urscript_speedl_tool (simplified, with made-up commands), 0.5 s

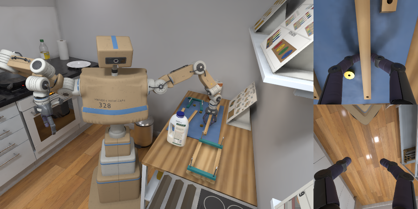R -484 580 710, 0 100 -1, 74 0 -67, 62, tips 0 -40 146, 0 39 147. L 469 812 1165, 0 100 0, 92 0 -40, 15, tips 0 16 146, 0 -16 146. Base. Camera 837, 4 50 87, 100 -7 0

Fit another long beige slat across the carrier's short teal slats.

right: speedl(in_tool([0.001, 0.000, 0.000, 0.00, 0.00, 0.00]), a=5)
right: rq_move(130)
right: set_thumb([0.000, 0.000, 0.000])
right: set_index([0.000, 0.000, 0.000])
left: speedl(in_tool([-0.033, 0.006, -0.091, 0.00, 0.00, 0.00]), a=5)
left: rq_move(254)
left: set_thumb([0.000, -0.006, -0.007])
left: set_index([0.000, 0.010, -0.011])
set_base([0.000, 0.000, 0.000])
